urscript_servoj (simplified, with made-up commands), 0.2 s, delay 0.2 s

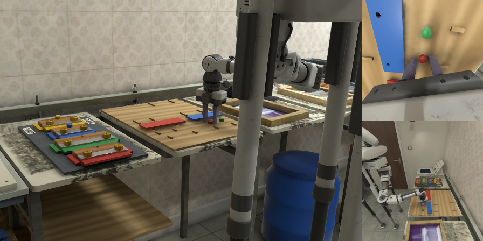R joints 78 74 -91 101 73 -92 92, 694 -224 24, 1 -1 -100, -94 -35 -1, 33. Torso joints 665. Base. Camera -467 753 478, 78 -56 -29, -58 -82 3
servoj([1.3612, 1.2869, -1.5886, 1.7598, 1.2800, -1.6007, 1.6125])
rq_move(179)
set_torso([0.665])
set_base([0.000, 0.000, 0.0000])

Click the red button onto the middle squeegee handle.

servoj([1.3637, 1.2843, -1.5875, 1.7596, 1.2809, -1.5985, 1.6097])
rq_move(255)
